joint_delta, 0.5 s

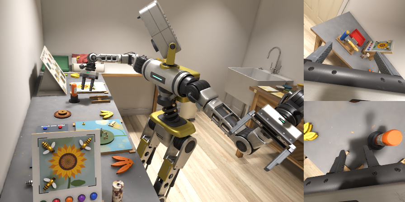R joints 107 118 -105 108 -80 78 -50, 276 -507 102, 29 26 -92, 64 -77 -1, 46. L joints -8 65 80 90 -94 103 1, 300 618 351, 85 -10 -51, 14 -90 41, 110. Torso joints 433. Base. Camera 826 822 660, -59 -70 -39, -79 60 12

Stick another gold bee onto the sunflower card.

R478352467587500395642500 B500500500
